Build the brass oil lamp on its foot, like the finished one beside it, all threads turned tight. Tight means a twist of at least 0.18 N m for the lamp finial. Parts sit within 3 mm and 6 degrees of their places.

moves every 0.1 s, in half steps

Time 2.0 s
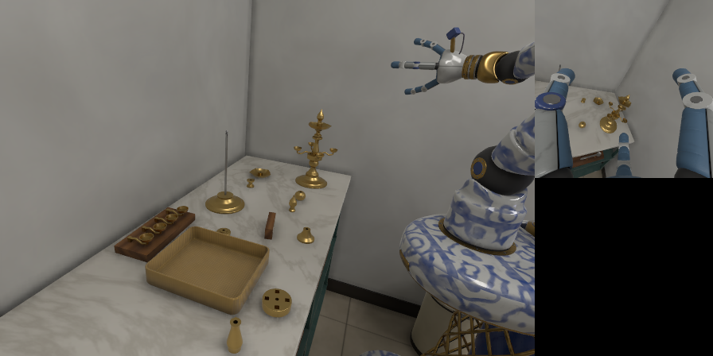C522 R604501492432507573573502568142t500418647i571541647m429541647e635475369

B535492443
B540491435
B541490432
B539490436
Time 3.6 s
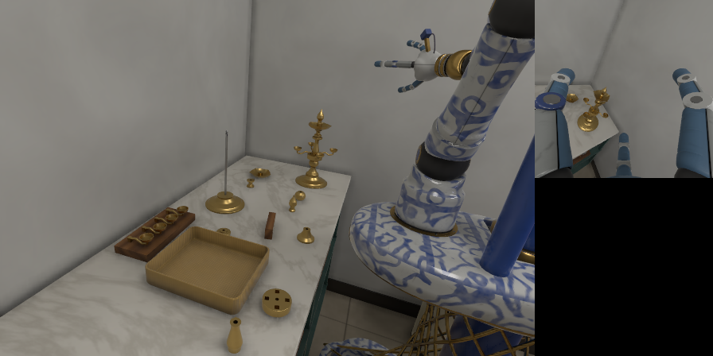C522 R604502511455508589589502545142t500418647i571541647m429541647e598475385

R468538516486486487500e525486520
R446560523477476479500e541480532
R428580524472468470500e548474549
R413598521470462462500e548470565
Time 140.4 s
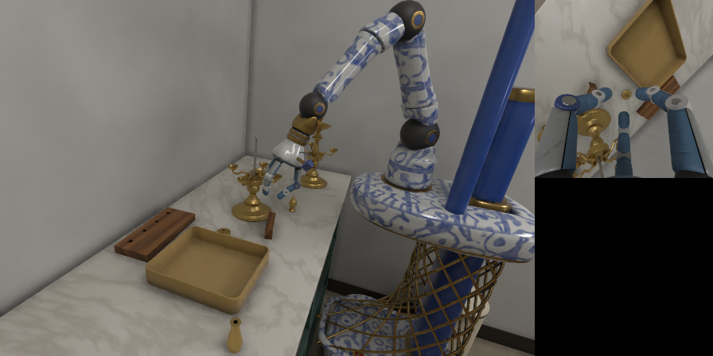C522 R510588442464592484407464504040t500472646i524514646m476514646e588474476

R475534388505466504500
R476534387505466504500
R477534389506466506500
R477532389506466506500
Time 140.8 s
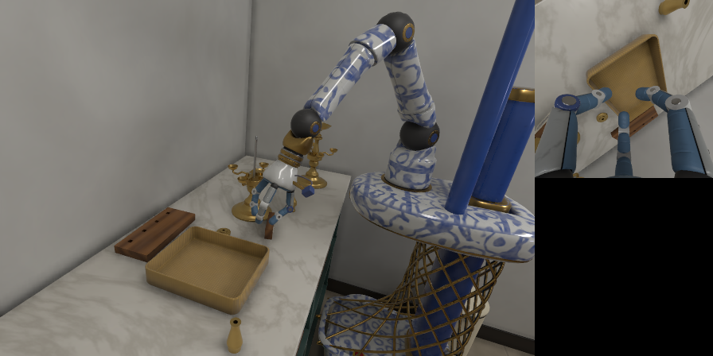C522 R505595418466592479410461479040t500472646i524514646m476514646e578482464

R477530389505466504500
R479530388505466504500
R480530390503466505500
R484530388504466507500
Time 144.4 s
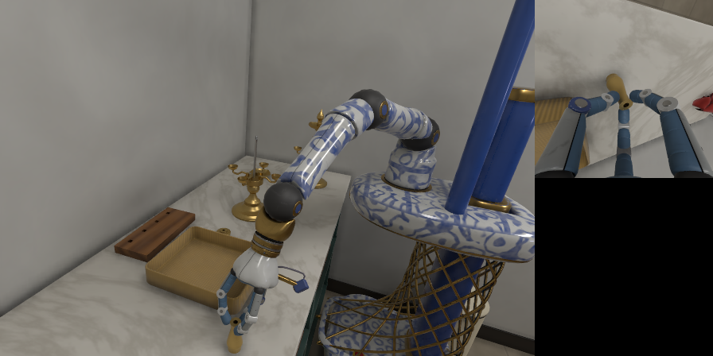C522 R496620363472591469439458433019t500484647i516509647m484509647e562526436

Rt500506496i492495495m509495495
Rt500510495i486492492m514492492
Rt500511494i485492491m515492491
Ri486493492
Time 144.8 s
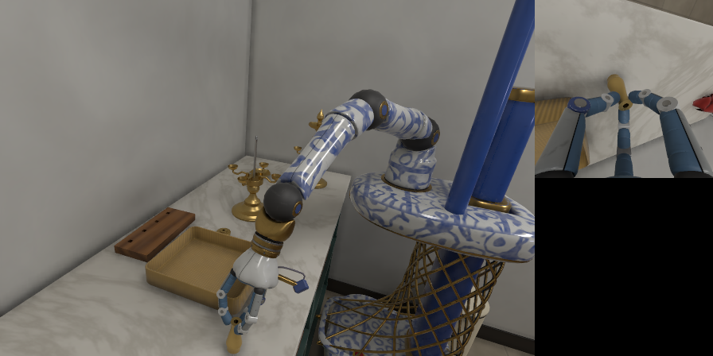C522 R496621363472591469439458433016t500485646i514508646m486509646e562526436

hold
Rt500510495i487493493
hold
R500496500t500506497i491496496m509494495
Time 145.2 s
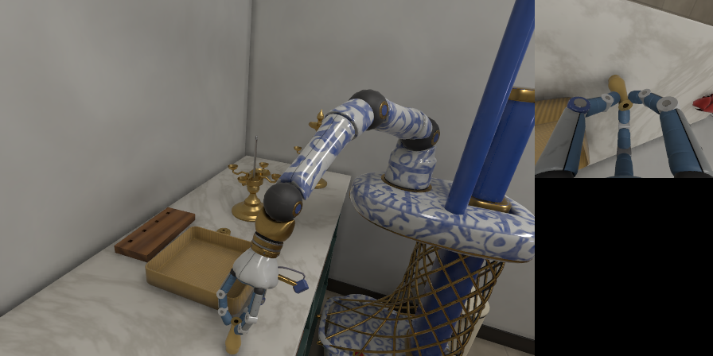C522 R496620363472591469439458433016t500485646i515507646m486509646e562526436

R500482500
R501466502t500507497i491497496
R501456513500502500500i490496495
R500454530500504500500t500509496i489496495m511494495
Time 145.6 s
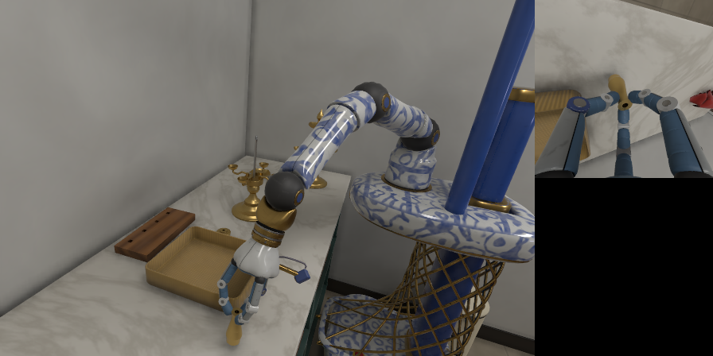C522 R496614364471591469438458434017t500484646i514508646m485508646e562522437

R500450553500510500500t500510495i488495494m512493493
R501444572499514498500t500511495i487494493m514492493
R499438590501516497500
R496436600501518497500
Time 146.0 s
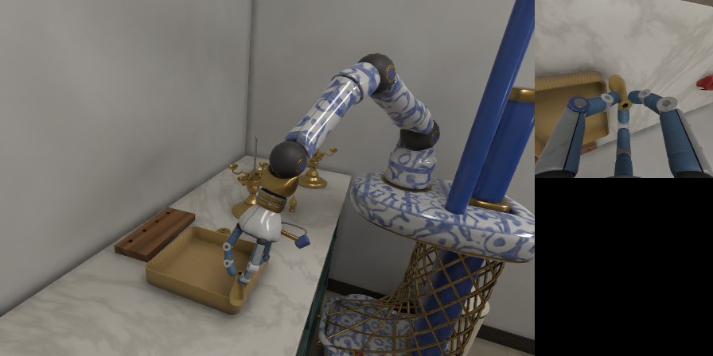C522 R496602380469591472432458440016t500485646i514508646m485508646e565506446

R496434605501520497500
R497434607501520497500
R496434608501520497500
R493436607501522497500
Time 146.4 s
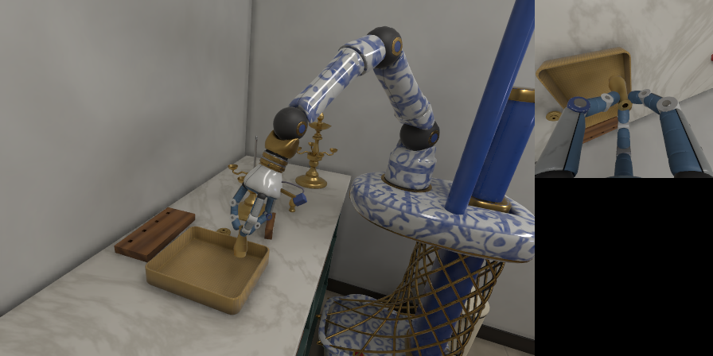C522 R495589403466591476423458451016t500485646i514508646m485508646e570491458

R492438605501522497500
R491438608501522497500
R491438608501522497500
R489438609501522497500
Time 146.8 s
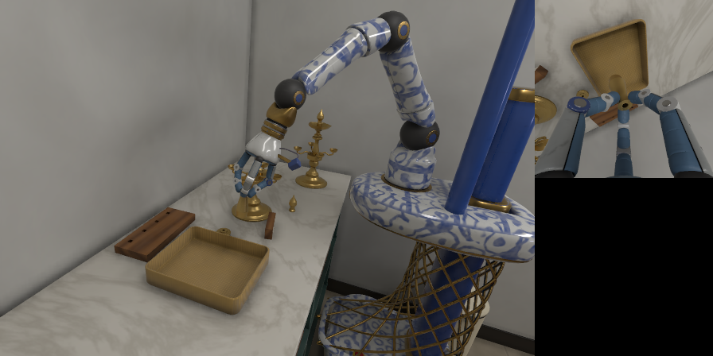C522 R493577425464591481416459464016t500485646i514508645m485508646e577481470

R489438609501522497500
R488438610502522499500
R487440608502522499500
R488442610502522499500
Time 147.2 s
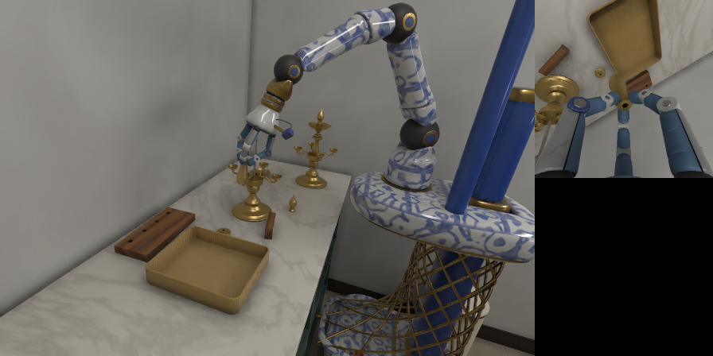C522 R490564448462592487411460478016t500485646i514508645m485508646e584475479

R489444611501524497500
R490448611501524497500
R491450612503524496500
R492452614503526496500
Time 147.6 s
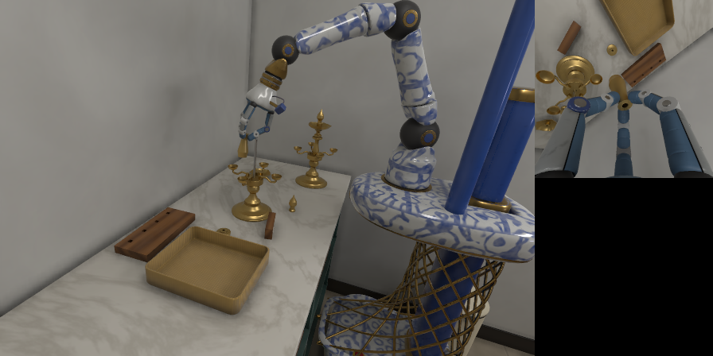C522 R489554472463593494408462493016t500485646i514508645m485508646e589472485

R498456616503526496500
R500460615503524496500
R506466609503522496500
R507474599502520495500
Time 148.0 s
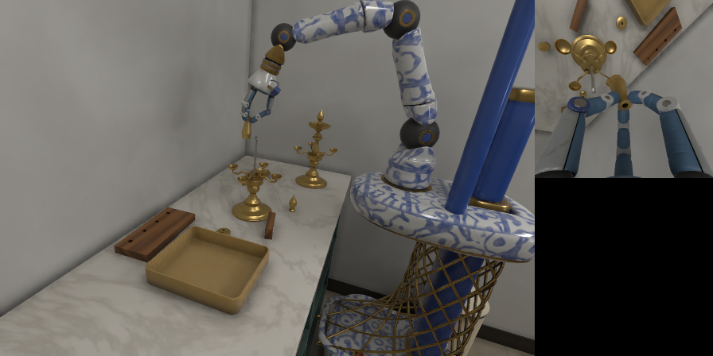C522 R489546495465594501407465509016t500485646i514508645m485508646e590471489

R509478586502516495500
R508482569503512496500
R507484549503508498500
R504488532
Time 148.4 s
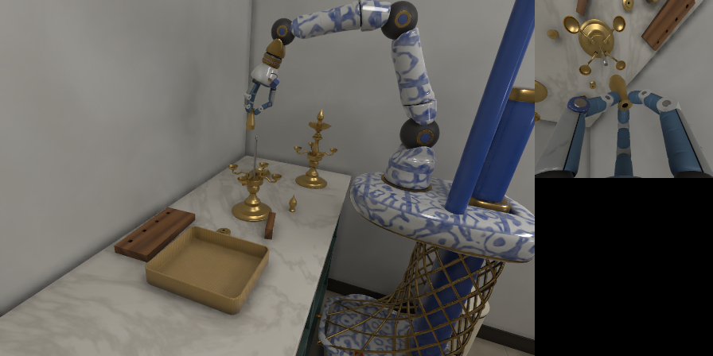C522 R491543509468594505407467515016t500485646i514508645m485508646e590471492

R503494517
R501498506500502500500
R500498500
hold
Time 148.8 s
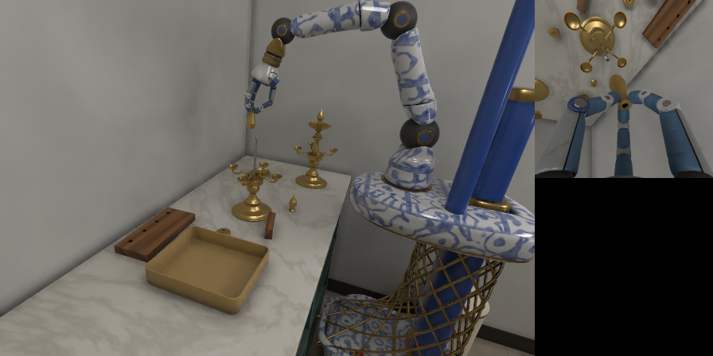C522 R490543510468594506407467516016t500485646i514508645m485508646e590472493

R501498497i488495494m514492491
R508500486502500499500
R518502474503500496500
R524502464
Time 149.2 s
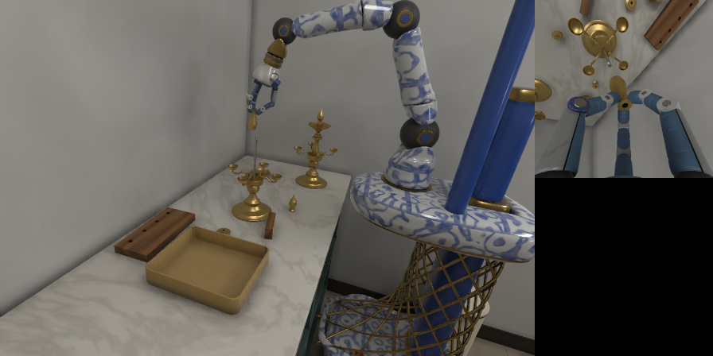C522 R493543506469595507406468516016t500485646i514508645m486508645e591471492

R522504465503500496500
R516506475
R508512486
R504510495499500498500
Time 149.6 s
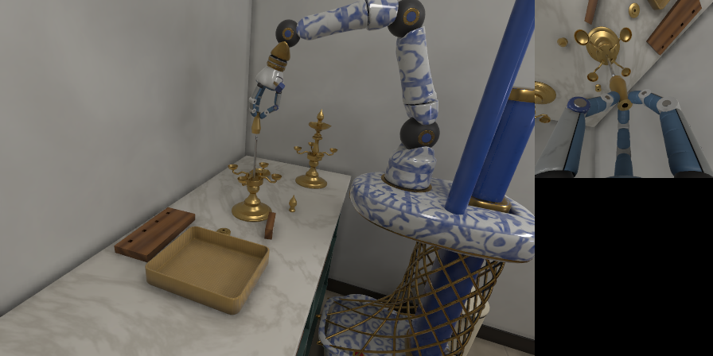C522 R496545502470595508406469516016t500485646i514508645m486508645e593470490

R502508499
R500506500t500511494m513492493
R500508500
R500508500
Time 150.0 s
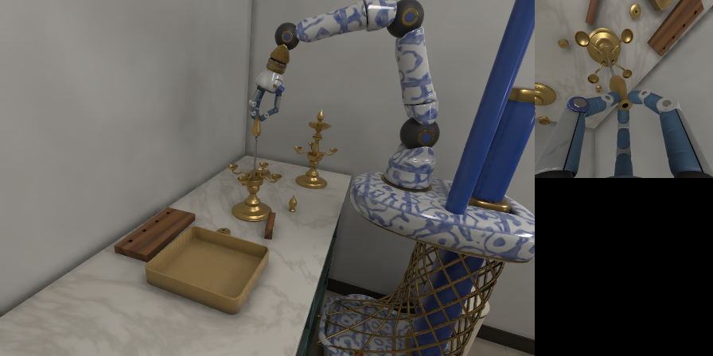C522 R496547502471595507406470516016t500485646i514508645m485508646e593470490

R500508500
hold
hold
R503498501
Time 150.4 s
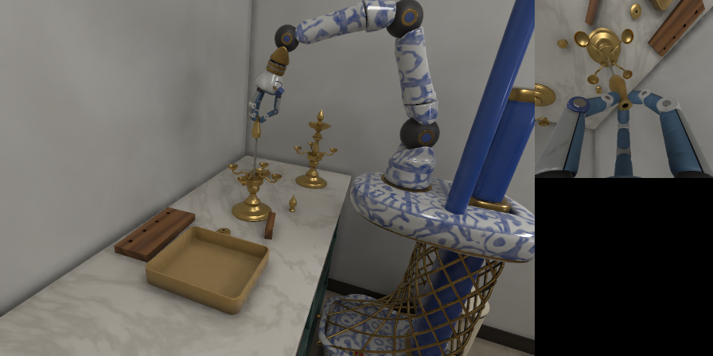C522 R496548502471595507406470516016t500485646i514508645m485508646e592470490

hold
R500502500
R500518500
R500538500
